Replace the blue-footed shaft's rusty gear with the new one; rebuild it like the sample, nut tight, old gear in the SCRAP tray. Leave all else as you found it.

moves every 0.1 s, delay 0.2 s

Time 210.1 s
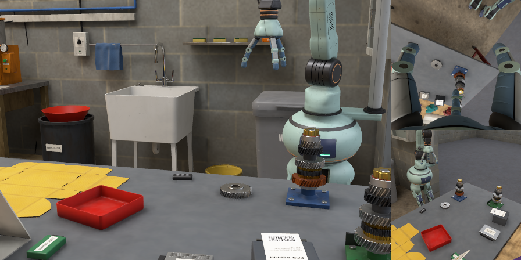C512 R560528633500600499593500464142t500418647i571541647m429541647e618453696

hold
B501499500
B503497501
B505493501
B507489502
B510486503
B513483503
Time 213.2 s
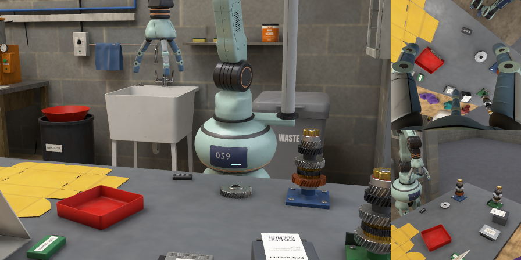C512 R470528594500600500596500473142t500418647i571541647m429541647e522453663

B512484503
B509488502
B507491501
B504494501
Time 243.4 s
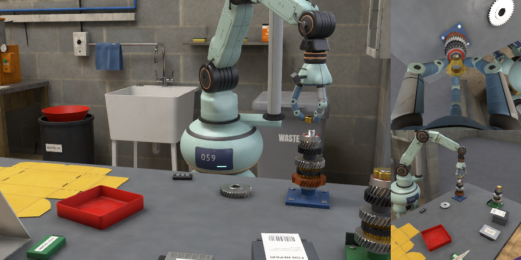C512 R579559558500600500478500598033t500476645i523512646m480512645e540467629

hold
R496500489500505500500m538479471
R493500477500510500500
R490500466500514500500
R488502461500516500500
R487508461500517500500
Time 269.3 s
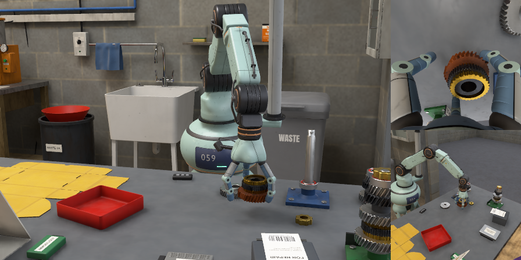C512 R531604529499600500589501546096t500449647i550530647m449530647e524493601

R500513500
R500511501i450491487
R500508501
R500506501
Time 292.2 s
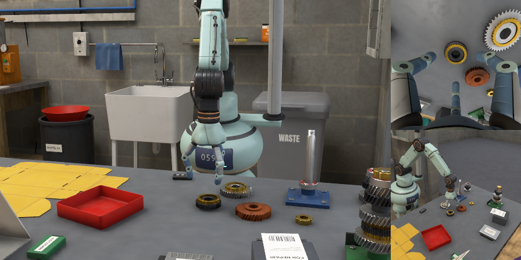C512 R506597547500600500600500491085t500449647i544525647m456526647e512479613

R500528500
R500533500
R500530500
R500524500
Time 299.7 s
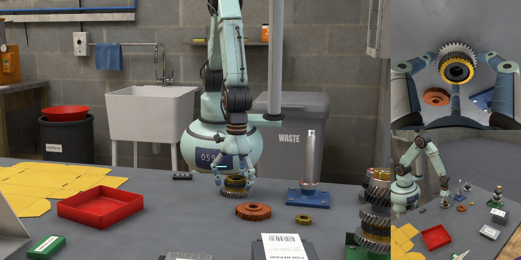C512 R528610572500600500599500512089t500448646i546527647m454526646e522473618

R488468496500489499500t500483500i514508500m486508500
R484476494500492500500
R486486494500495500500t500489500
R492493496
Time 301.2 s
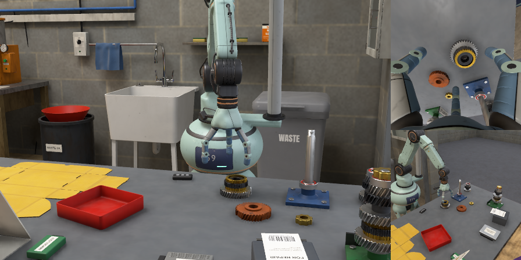C512 R521593569500600500594500535121t500431647i559534647m441534647e518466627

R500540501
R500531501t500510500i495497500m505497500
R500523501t500516500i490494500m511494500
R500516500t500514500i490494500
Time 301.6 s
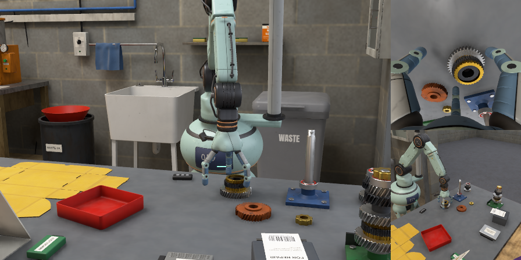C512 R521608569500600501594499535121t500431647i559534647m441534647e518474617

R500509500t500506500i490494500m511494500
Rt500501500i500501500m499501500
Rt500501500
Rt500504500
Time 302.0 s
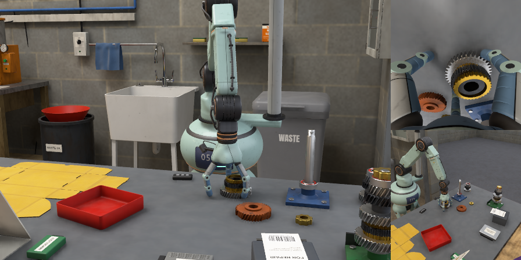C512 R521617569500600501594500535100t500446647i552529646m447529646e518479612

Rt500498500i491495500m511495500
Rt500506500i480489499m521489500
Rt500513499i471483496m531483497
Rt500516498i469483495m532483496
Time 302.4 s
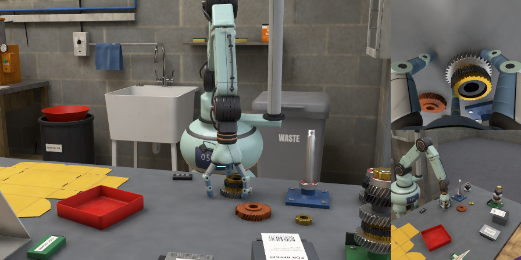C512 R521617570500600501594500535100t500447647i551529647m447530646e518479612

hold
Rt500491501i494501500m508499500
R499500499i492504500m509500500
Rt500489501i490505500m511501500
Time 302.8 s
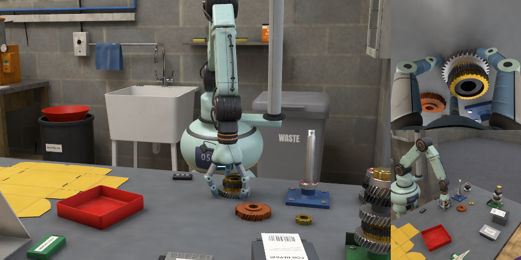C512 R521617570500600500594500535083t500462645i550521646m448522647e518479612

Ri488504500m513500500
Ri488501500m514500500
Ri486501500m516500499
Ri485501500m517500499
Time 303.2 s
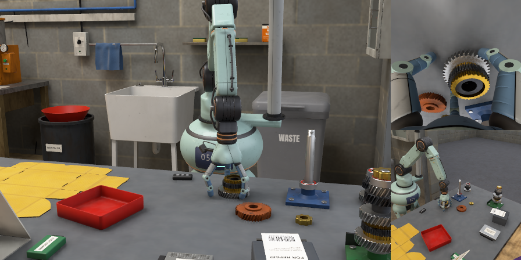C512 R521617569500600500594500535094t500450647i552524646m448524646e518479612

Ri483501499m518500499
Ri482501499m520500499
Ri480501499m521500499
Ri478501499m522500498
Ri477500498m524500498
Ri475500498m525500498
Ri474500498m527500498
Ri473499497m528500497
Ri471499497m529499497
Ri470499497m531499496
Ri468498496m532499496
Ri467498496m534499496
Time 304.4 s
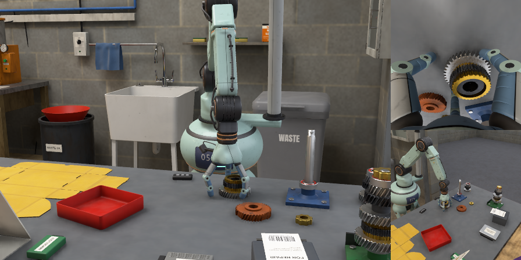C512 R521617569500600500594500535094t500450646i551527646m449526646e518479612

Ri466497495m535499495
Ri465497495m536499495
Ri463496494m537498494
Ri462496494m538498494
Ri461495493m540497493
Ri459495493m541497492
Ri458495492m542496492
Ri457494492m543496491
Ri456494491m544496491
R500498500i454494490m545495490
R500493500i453493490m546495490
R500489500i452493489m547494489
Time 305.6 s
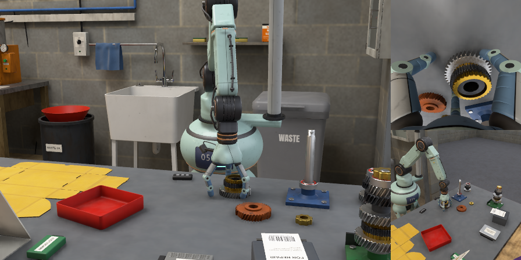C512 R521617569500600500594500535094t500450646i551527646m449527646e518479612

R500487500i451492488m548494488
R500488500i450492488m549493488
R500491500m550493488
hold
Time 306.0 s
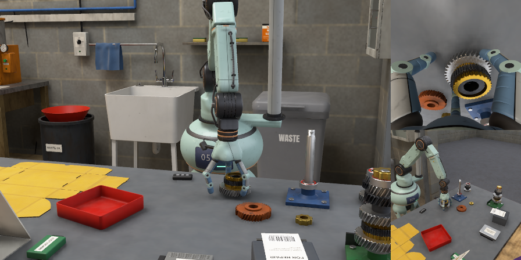C512 R521615569499600500594501535095t500450646i551527646m449528646e518478613

R500494500i449493487m551493487
hold
Ri449494487m551493487
hold
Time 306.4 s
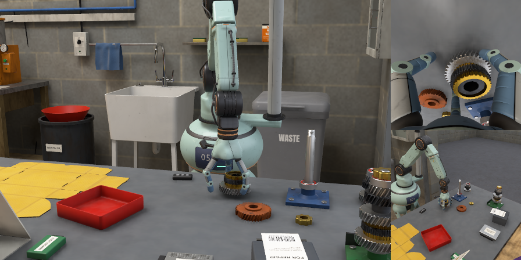C512 R521614569499600500594501535095t500450646i551527647m449528647e519477614

hold
hold
Rm551494487
Ri449494487
R500493501m552494487
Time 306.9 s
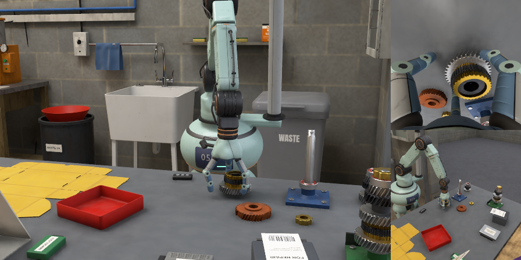C512 R521614569499600500594501535095t500450646i551528647m449528647e519477614

R501485500500500499500
R503474500500499500500
R507462499
R512455497500498499500
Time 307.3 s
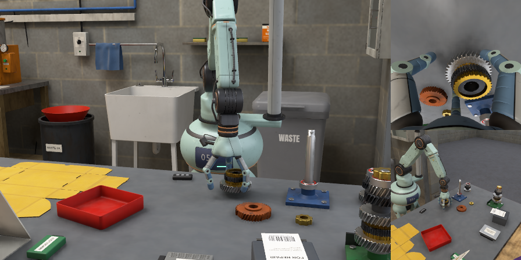C512 R521612569499600500594501535096t500450646i551529647m449529647e519476615

R518450495i448493487
R521449494501498499500
R523448494501498499500
R523448493501498498500
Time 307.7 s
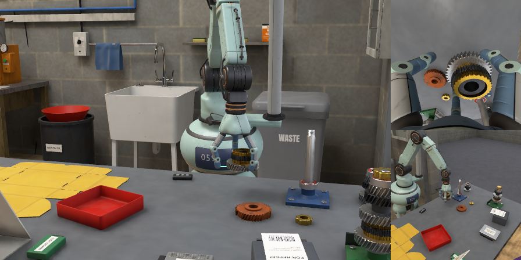C512 R527593567498600499593503537096t500450646i551529647m449530647e521467625

R523448493501498498500
R523450493501498498500
R526453493500498498500
R530460492500498499500
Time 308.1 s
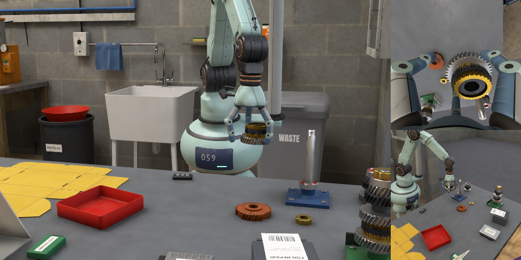C512 R537572565497600499591503540096t500449646i551530647m449530647e523461635

R537469490501498499500m551492487
R542479488501498498500i449492487
R546487487501498498500
R547491487m551491487
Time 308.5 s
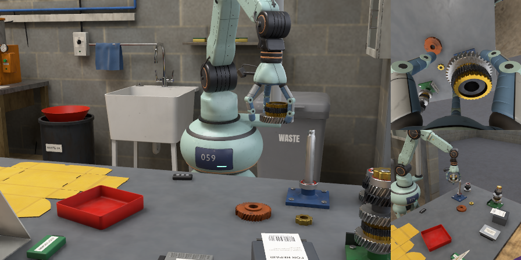C512 R549559561497600499590503543096t500449646i551530647m449530647e527460637

R540495489500498498500i449491487
R531499492
R518504496
R508508498
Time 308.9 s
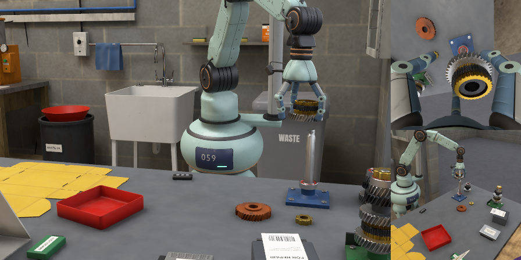C512 R570556555497600499589503546096t500449646i551530647m449530647e535465631

R502511500
R500512501
R500512501
R500511501i449490487
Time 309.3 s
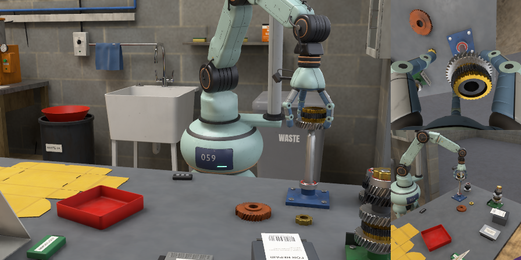C512 R573561554498600499589503546096t500449646i551530647m449530647e538468628

R500511501
R500510501
R500510501i449491487
R500509501
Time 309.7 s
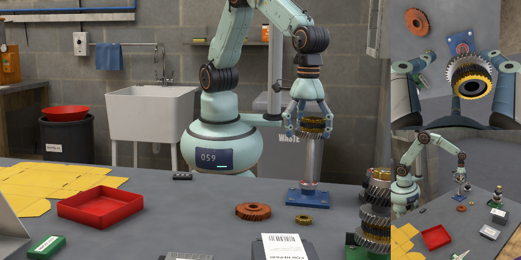C512 R573569555498600499589503546096t500449646i551529647m450529647e539469626

R501503501
hold
hold
hold
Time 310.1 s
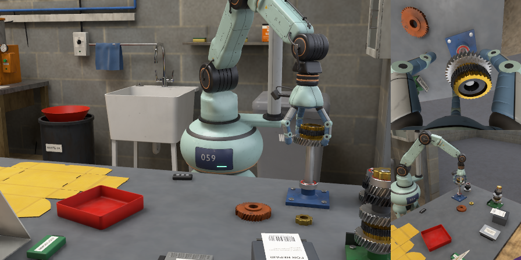C512 R573574554498600499589503546095t500449646i551529647m450529647e540471624

R501503501
R501512501501500498500
R501516501504500494500i448493487
R500516501506500489500
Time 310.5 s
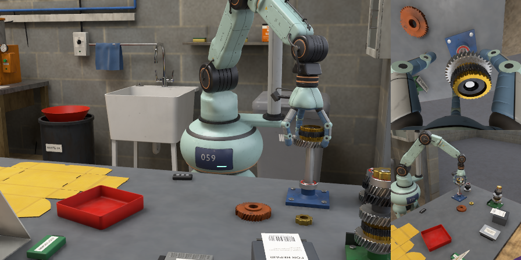C512 R573576554498600499589502546095t500449646i551529647m450529647e540471624

R499517501507500485500
R499517500508500483500
R499516500509500483500
R499516500508501484500
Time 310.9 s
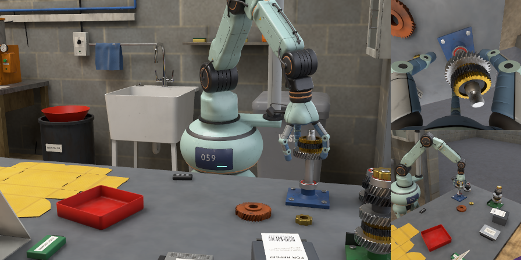C512 R573585554513599507588486546095t500449646i551528647m449527647e538475619

R500518501505501488500i448495486
R500519501503500493500m551495486
R500520501m551496486
R501521501
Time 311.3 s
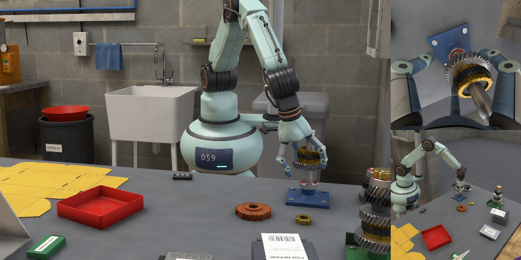C512 R573594554530594515584466543094t500449646i551528647m449526647e534481611

R500518501m552497486
R500514501i447496486
R500510502
R500508502m552498486
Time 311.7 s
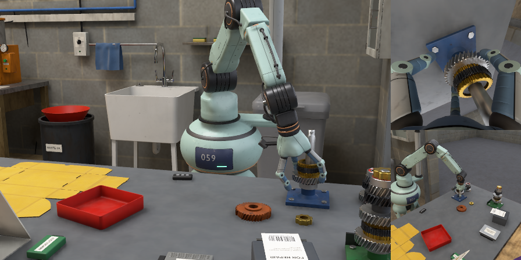C512 R573604554531594516583465543094t500449646i551528647m450526647e535487607

R500505501i447496486
Rm553498486
hold
hold
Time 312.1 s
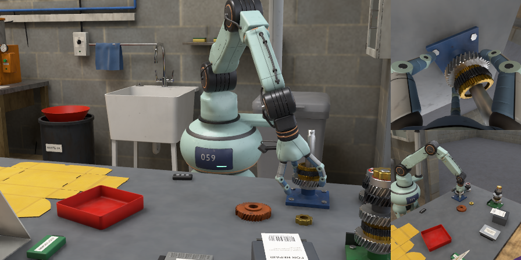C512 R573606554532593516583465543095t500449646i551529647m450528647e535489605

hold
R500503502t500492500i452499490m547501489
R499503501t500480500i460506496m538508496
R498503500t500477500i466510500m532513500
R497503500t500483500i468510501m529513501
R498502501t500491500i470509501m527512500
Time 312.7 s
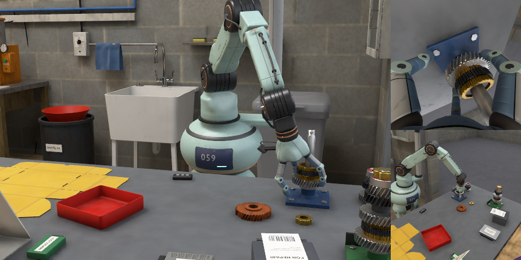C512 R573606554532593516583464543102t500442647i552531647m450530647e535489605

R500502502i473506501m525510499
R500502502t500499500i476505500m523508499
R500502501i478503500m520507499
R500502501i481502500m518506499
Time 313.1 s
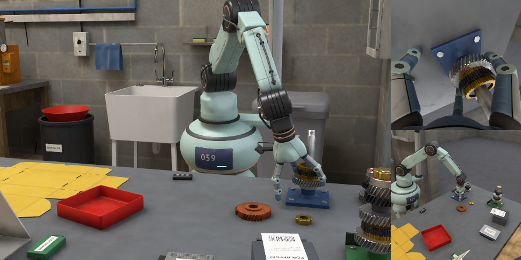C512 R571606553532593516583464543122t500424647i552541650m449541650e534489605

R499501501i484502500m515504499
Ri486501500m513503499
R500501501i489500500m511502500
Ri491499500m509501500
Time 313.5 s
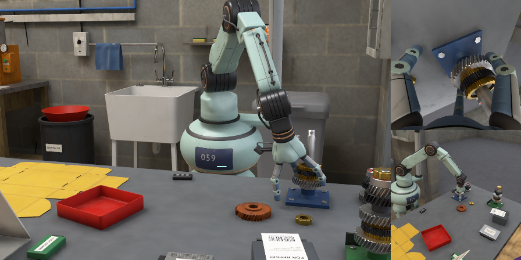C512 R570606553532593517583464543125t500424647i552543650m448545649e533490605

Ri493499500m506500500
Ri496499499m504500499
Ri498498499m502499499
Ri500498499m500499499
Ri503498500m499498500
Ri505498500m497498500
Ri507498500m496498500
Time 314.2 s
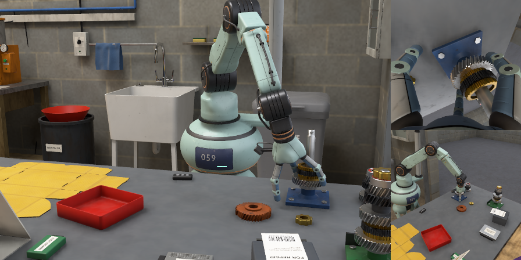C512 R570607553532593517583464543126t500424647i553542648m446544647e534490604

R500500500i509497499m492496499
R500499500t500507500i502494499m497492499
R500492500500499500500t500508500i501495499m498493499
R501485500m501495499
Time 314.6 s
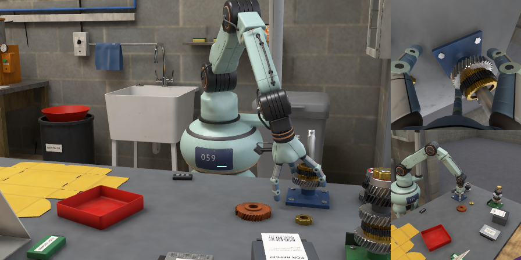C512 R570607553532593517583464543130t500424647i561539648m441541647e533490605

R502480500500498500500t500504500i498498500m503497500
R504476501i497498500
R506468502500498500500
R506462503500497501500i496498500m505497500
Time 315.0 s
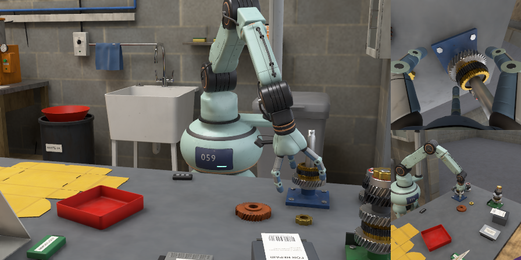C512 R570601553531593517582464544120t500432647i560534647m441534646e533487607

R506461503498497505500t500512501i482490501m519489501
R507464503495498509500t500504501i494496501m506496501
R508462504492498513500t500499499i503502499m495502499
R508460504491497515500t500494499m489506499
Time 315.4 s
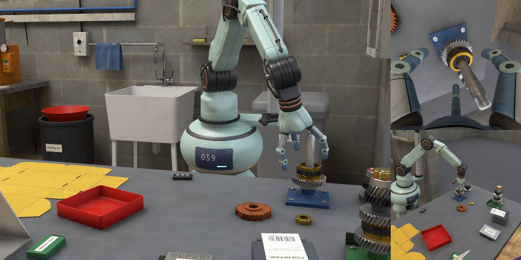C512 R573584554526595516582470549100t500439648i550529648m452528647e534479613

R507462504492497514500
R506467503493498512500
R504475502495499508500
R504480500498499504500t500507500i495497500m504498500
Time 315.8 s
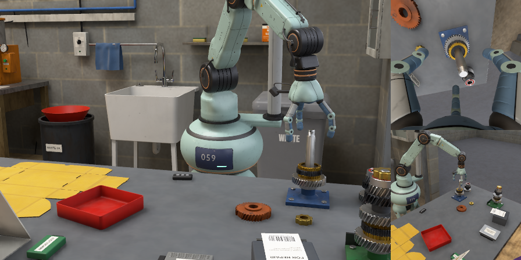C512 R575568556506600504584493554113t500435647i556532646m444532647e538470624

R509483499500498502500
R517484497500497501500
R531491496500497500500t500502500i497498500m504498500
R544499494500497499500
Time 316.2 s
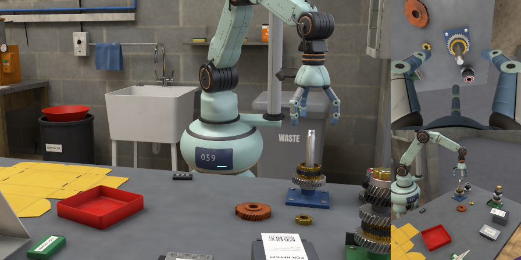C512 R578559556500600500583500556105t500440647i552530646m447531647e539468628

R551506493500497500500
R552510494500497500500t500501500i495497500m505497500
R548518496500497499500t500509500i486492500m514492500
R545525497500496499500t500502500i496498500m504498500
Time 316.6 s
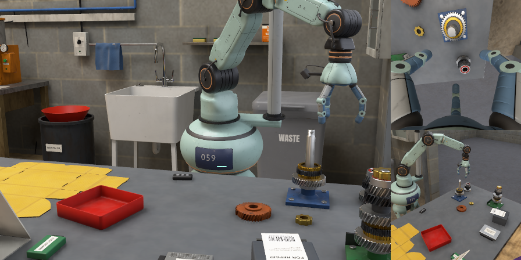C512 R597559553499600500580500560101t500441647i550529646m450529647e549474624

R541532498t500499500i504502500m496502500
R537535500499497500500
R530531501499497499500
R522524500500498499500
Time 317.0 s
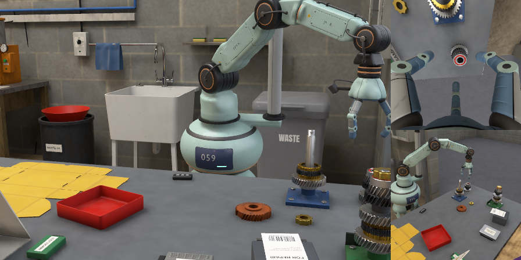C512 R616570552499600501578500563093t500444647i546527647m454527647e561487618

R514515500
R508509500
R504504500
R501502500
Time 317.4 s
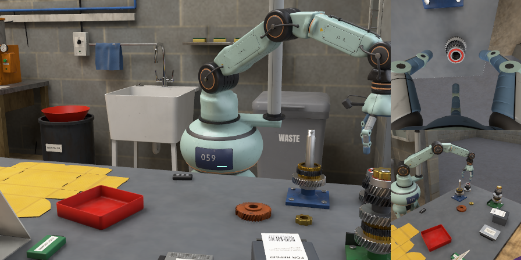C512 R625579553500600501576500565099t500443647i550529646m450529647e569496615

hold
hold
R500500500500499500500
hold
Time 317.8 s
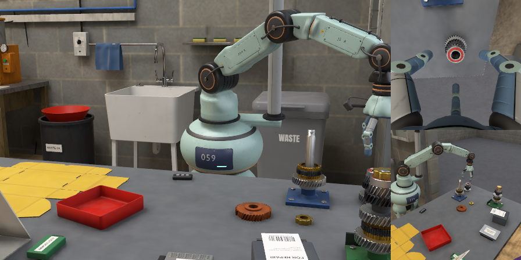C512 R626580553500600501576500565099t500442647i550529646m450529647e570497615

hold
R500510500
R500523500499501500500
R500535500
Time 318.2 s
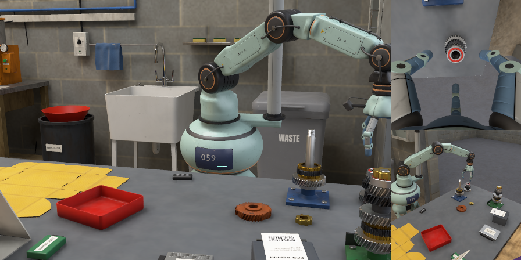C512 R626581553500600501575500566099t500442647i550529646m450529647e570497615

R500543500
R500547500
R500546500
R500539500
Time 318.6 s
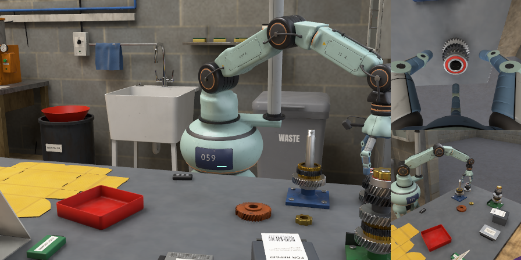C512 R626597553500600500576500565099t500442647i550529646m450529647e571502613

R500532500
R500523500
R500517500
R500509501
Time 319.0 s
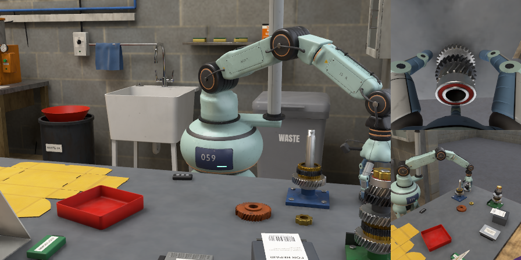C512 R626613553500600500576500565099t500442647i550529646m450529647e574511610

hold
hold
Rt500507500i494497500m505497500
Rt500513500i489494500m510494500
Ri489494500m510494500
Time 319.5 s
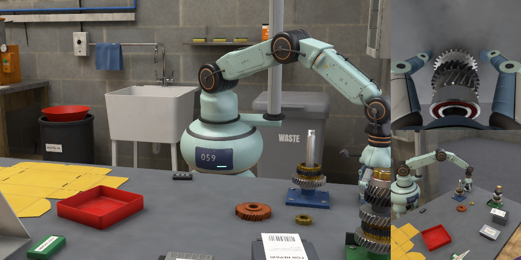C512 R626616553500600500576500565099t500442647i550529646m450529647e574513610

Ri490494500m510494500
Rt500498500i496497500m504498500
Rt500507499i491494499m509495499
Rt500525493i470483490m530483490
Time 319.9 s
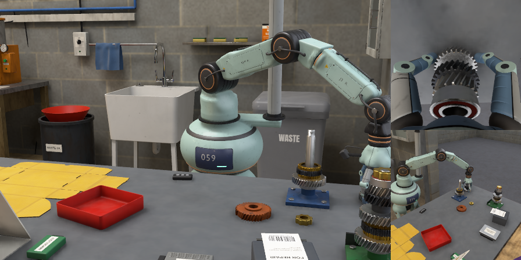C512 R626616553500600500576500565079t500452647i541524646m458524647e574513610

Rt500541485i453474476m547474476
Rt500545481i449471469m551471469
Rt500543482
Rt500542483i451471470m549471470
Rt500540484i452471471m548471472
Rt500540485i452472473m547472473
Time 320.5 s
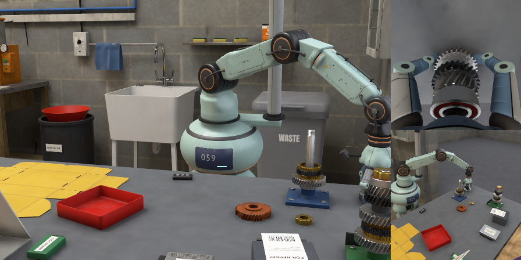C512 R626616553500600500576500565074t500455646i539523646m461523646e574513610

R500498500
R500493500t500539486i453472474m546472474
R501488500
R501487500
Rt500538486i454472474
R499489500
hold
